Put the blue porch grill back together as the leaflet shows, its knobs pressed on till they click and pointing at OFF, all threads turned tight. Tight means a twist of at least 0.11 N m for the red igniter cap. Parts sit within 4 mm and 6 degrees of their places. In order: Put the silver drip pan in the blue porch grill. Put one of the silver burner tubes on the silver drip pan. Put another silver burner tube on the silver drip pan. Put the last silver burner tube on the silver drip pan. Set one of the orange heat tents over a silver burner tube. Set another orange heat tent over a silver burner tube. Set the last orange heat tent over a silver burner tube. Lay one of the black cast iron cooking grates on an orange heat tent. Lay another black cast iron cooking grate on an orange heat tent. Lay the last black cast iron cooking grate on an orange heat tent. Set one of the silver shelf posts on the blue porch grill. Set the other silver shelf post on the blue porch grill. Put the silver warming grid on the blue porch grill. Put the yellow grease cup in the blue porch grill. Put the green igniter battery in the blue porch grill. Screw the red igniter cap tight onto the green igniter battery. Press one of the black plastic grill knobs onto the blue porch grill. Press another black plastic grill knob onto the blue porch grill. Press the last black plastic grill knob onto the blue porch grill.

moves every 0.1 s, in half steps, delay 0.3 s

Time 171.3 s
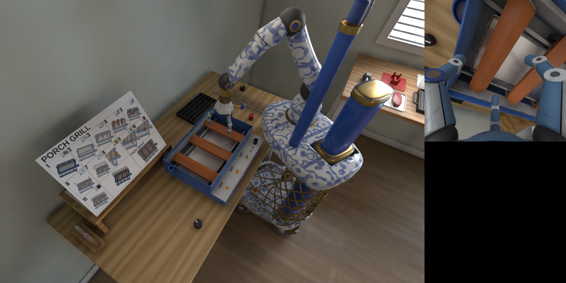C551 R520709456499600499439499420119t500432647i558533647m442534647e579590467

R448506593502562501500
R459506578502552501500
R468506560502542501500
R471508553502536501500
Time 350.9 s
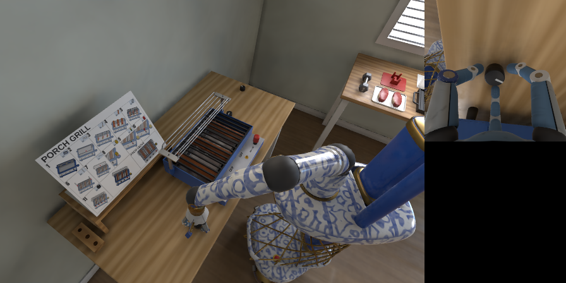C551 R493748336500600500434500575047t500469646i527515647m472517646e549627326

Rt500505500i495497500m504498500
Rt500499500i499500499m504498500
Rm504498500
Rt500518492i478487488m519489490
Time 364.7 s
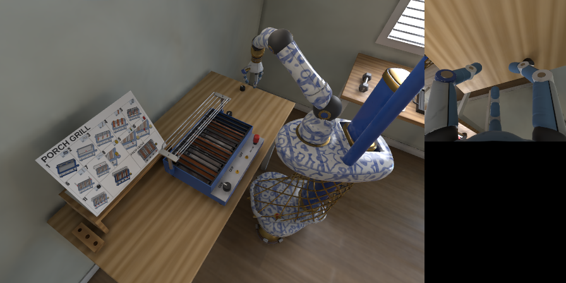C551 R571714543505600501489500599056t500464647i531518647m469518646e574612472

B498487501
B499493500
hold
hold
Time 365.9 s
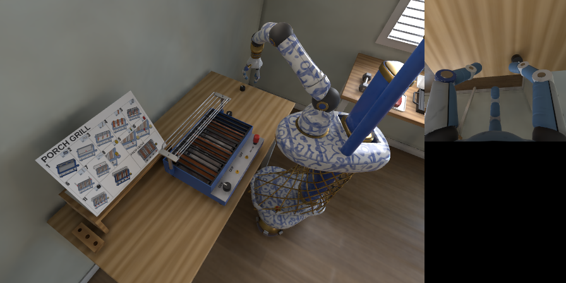C551 R571717555504600501457501590056t500464647i531518647m469518646e577613484

R485530526497400503500e515522537
R487532525497400501500
R486532524497400501500
R486532524497400501500
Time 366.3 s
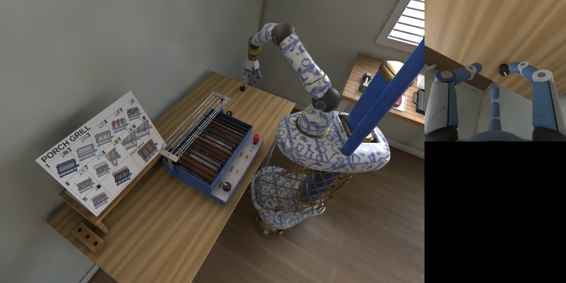C551 R568724561502600501405502530056t500464647i531518647m469518646e582618495

R487530525499400502500
R487530525499406502500
R487526521499416502500
R489520515499436502500
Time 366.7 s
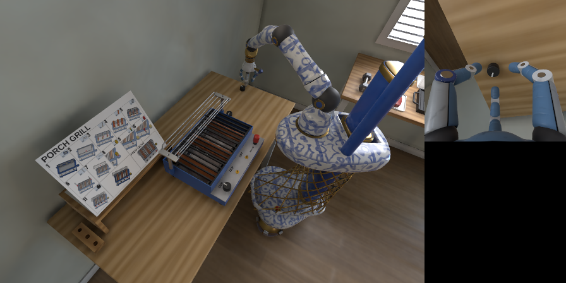C551 R565732567501600500410501457056t500464647i531518647m469518646e586624503

R494514510499456502500
R497506507499476502500
R499504502500490500500
R500500500502496501500
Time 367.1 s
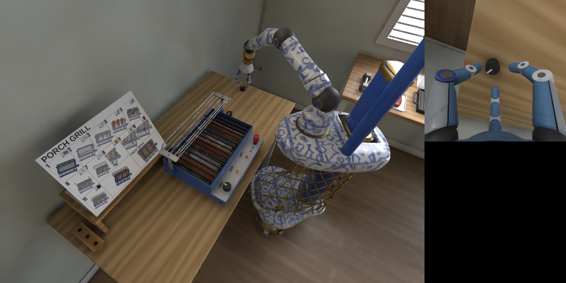C551 R563736570500600500441500419056t500464647i531518647m469518646e589629508

hold
hold
hold
hold
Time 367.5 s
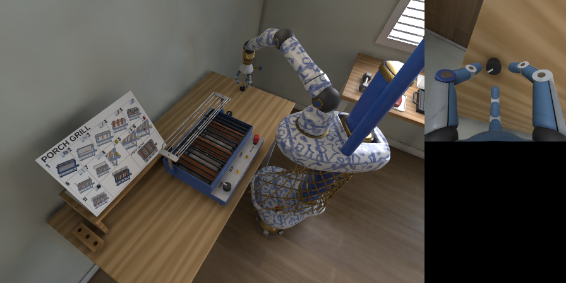C551 R563736571500600500446500416056t500464647i531518647m469518646e590629508

R496512505498496499500
R492526508498492499500
R493534506
R497532501500498500500
R500532500
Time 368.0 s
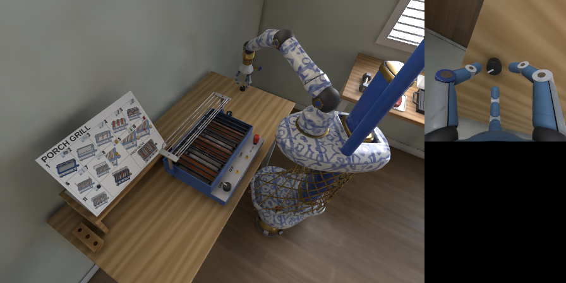C551 R562739572500600499448500414056t500464647i531518647m469518646e589632510

R500530500
R500520500
R500506500
hold
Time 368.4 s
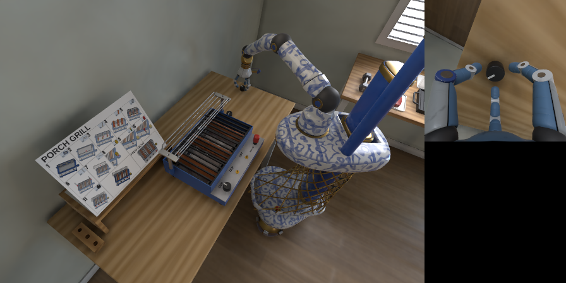C551 R561746572500600499449499414056t500464647i531518647m469518646e589637511

Rt500503500i497499500m502499500
Rt500505500i495497500m504498500
Rt500505500
Rt500505500i495497500m504498500
Rt500505500i495497500m504498500
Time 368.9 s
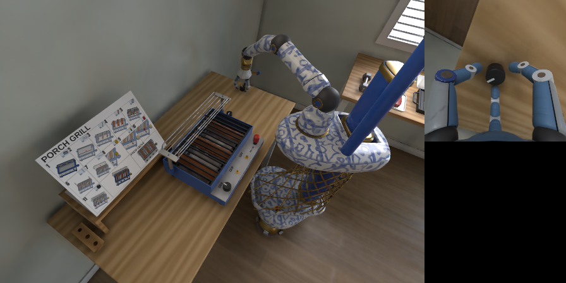C551 R561747572500600499449500414055t500465647i531518647m469518646e589638511

Rt500505500i495497500m504498500
Rt500505500i495497500m504498500
Rt500505500i495497500m504498500
Rt500499500i499500500m504498500
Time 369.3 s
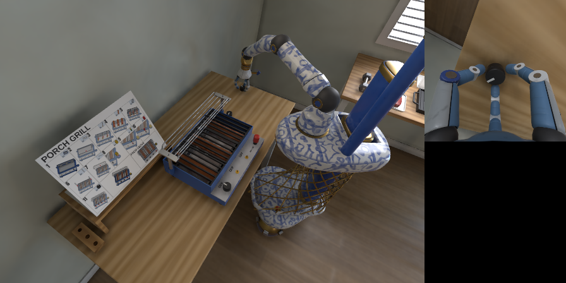C551 R561747572500600499449500414041t500472647i524514647m475515646e589638511

Ri500500499m504498500
Rt500510496i487492494m510494496
Rt500527487i468481479m529483481
Rt500534481i461477470m536479471
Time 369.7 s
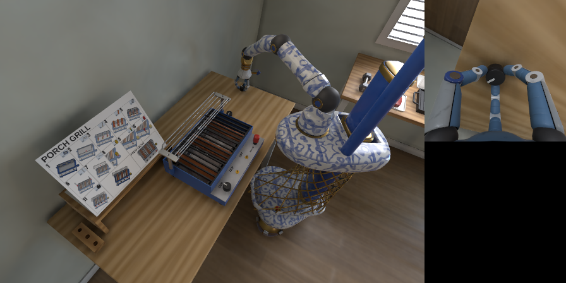C551 R561747572500600499449500414035t500475647i522513648m478513647e589638511

hold
Rm535480473
hold
Rt500531482
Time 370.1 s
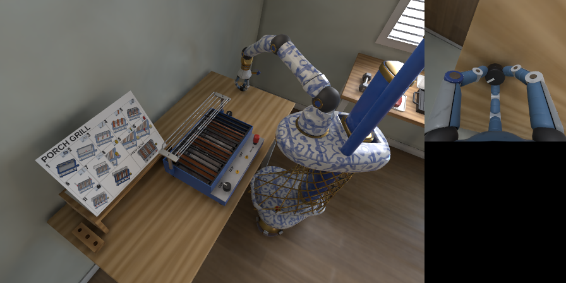C551 R561747572500600499449500414030t500477646i519512646m480511645e589638511

R500494500
R501468498e496478488
R498442488
R491436449500496500500
R482446408500494500500t500533480i462476468m536478470
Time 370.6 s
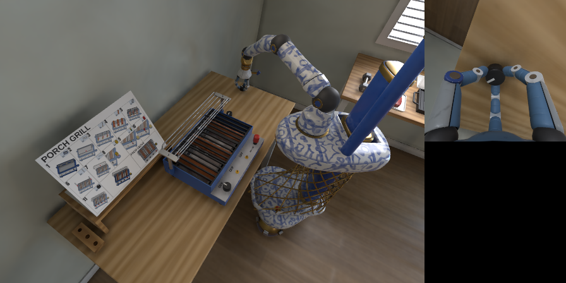C551 R561747572500600499449500414030t500477646i519512646m481512645e589638511

R478456385500492500500
R477462378498492499500t500536477i458474462m540476465
R476464375498492499500t500539473i455473456m543475459
R478464376498494499500t500541471i454472453m544474456
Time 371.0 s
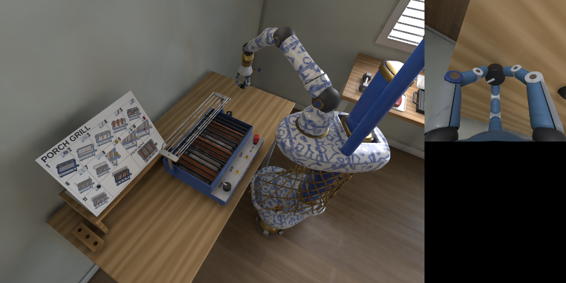C551 R559734558500600500451500413030t500477646i519512646m481512645e587618499

R479464379498492499500i455472453
R482464378498492499500e500446422
R484460376498492499500
R487458375498492499500
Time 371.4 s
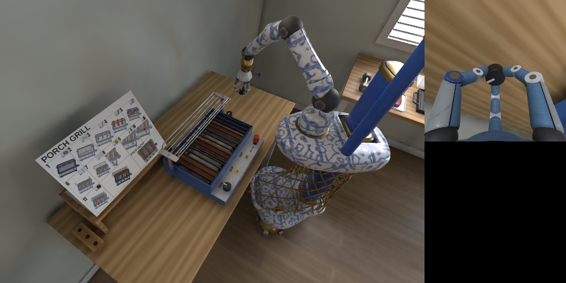C551 R554726532500600501456500410029t500478646i519513646m481512645e587603483

R492456378496490498500
R496454379497490497500
R498452380499490497500
R499454378498488499500
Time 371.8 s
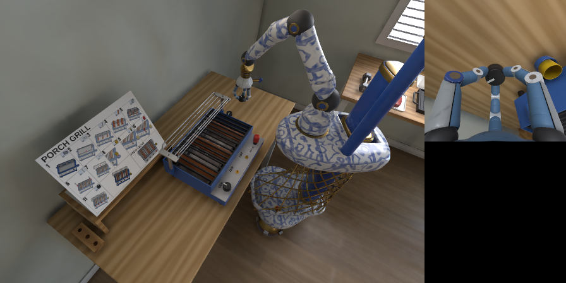C551 R552717505499600500462500407029t500478646i519513646m481512645e591592466

R497462377498488499500
R492472378498488499500
R489484391498488499500
R489494413498490499500
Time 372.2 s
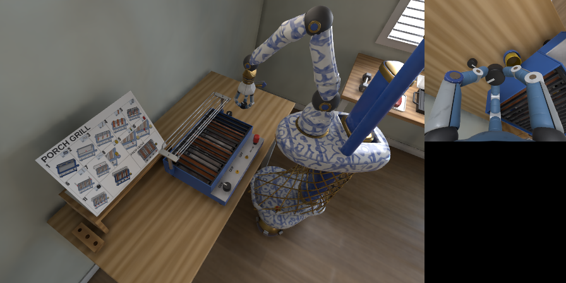C551 R551708483500600500469500405029t500478646i519513646m481512645e599585455

R488500430498492499500t500539473i457472456m543475459
R490502435498492499500t500536477i460473462m540477465
R491504418498490499500t500531482i464476470m535480473
R492506395497488501500i464476471m535480474
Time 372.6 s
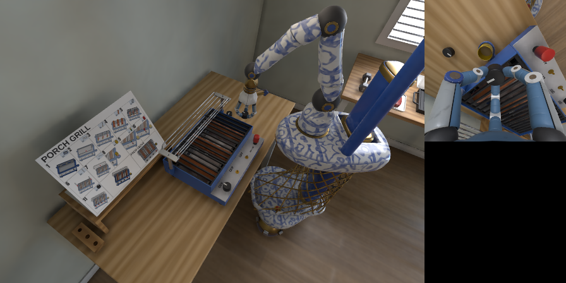C551 R550705458501600500477500403029t500478646i519513646m481512645e604583446

R496510379497486501500
R505512374498484499500t500534479i460475465m538478468
R508516378500486500500t500538475i457473459m542476462
R509522389499488502500t500541471i455472452m544474456
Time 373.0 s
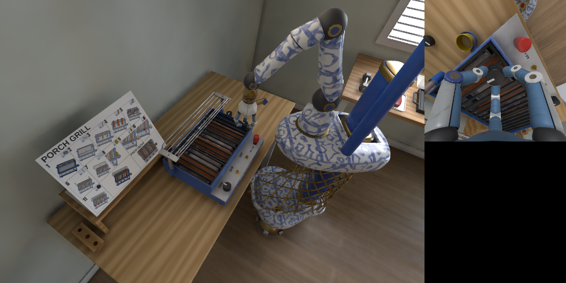C551 R548706438501600500485500401030t500477646i519512646m481512645e602583440

R508536430497492501500
R503546471
R500536494498498499500
R499518497
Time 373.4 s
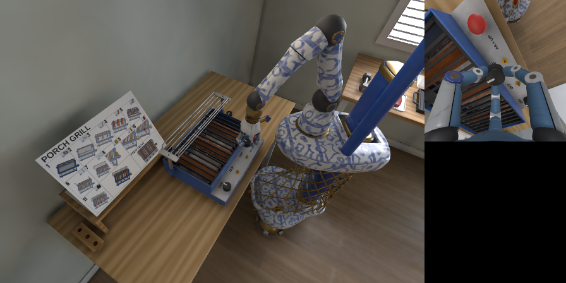C551 R550710414500600500495500400029t500478646i519513646m481512645e597586433

R500506500t499539473i456472456m543475460
Rt499534479i460474465m538477468
Rt499530483i464476471m534480474
hold
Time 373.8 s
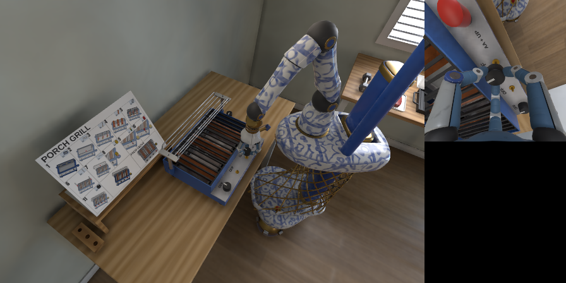C551 R550717411501600500496500400029t500478645i519513646m481512645e593588431

Rt499531482m535480474
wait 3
R503512499500500496500
R506524500501500492500e478516486
R504530500
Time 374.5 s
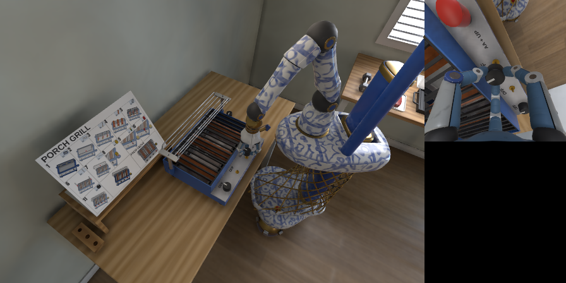C551 R550717412501600499496499400030t500477646i519512646m481512645e593588431

R503530499
R502526501
R500522500
R500512500
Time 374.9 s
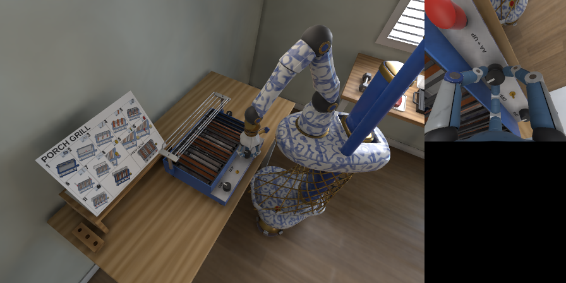C551 R551723412505600500496500400030t500477646i519512646m481512645e588591429

R500504500
Rt499535479i460475464m538477469
Rt499538475i457473458m541475463
Rt499541471i454472452m544474457
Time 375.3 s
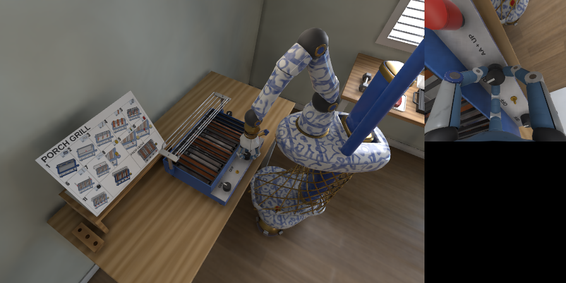C551 R551725412504600500496500400029t500477646i519512646m481512645e586592428

Rt499541471
R500506500t499541471m543474457
R500510500t499540471
R500516500
R500520500
R500524500
R500528500
R498530499
R498530499
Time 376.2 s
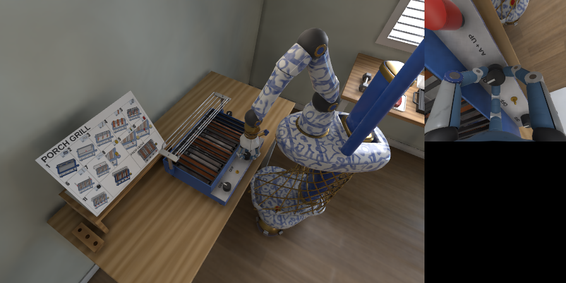C551 R551726412504600500496500400029t500478645i519513646m481512644e586593428

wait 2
R500518500
R500508500
R500502500
R500496500
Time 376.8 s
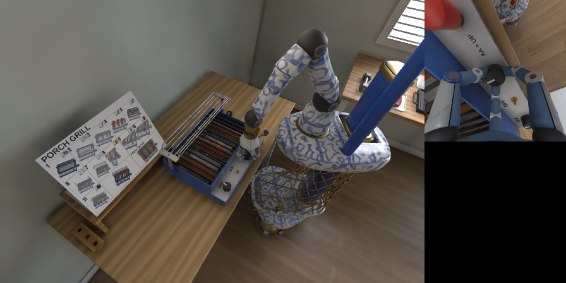C551 R551726412504600500496500400029t500477645i520512645m482512644e586593428

R500496500
R500496500t500539474i455474456m541475461
hold
Rt500541472i454473453m543474458
